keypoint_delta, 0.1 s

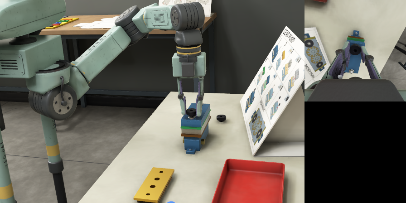R 77 422 1114, 0 100 -1, -99 0 17, 28. Base. Camera 1406, -2 34 94, 100 7 0

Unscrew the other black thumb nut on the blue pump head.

R500501500515500497485500503 B500500500
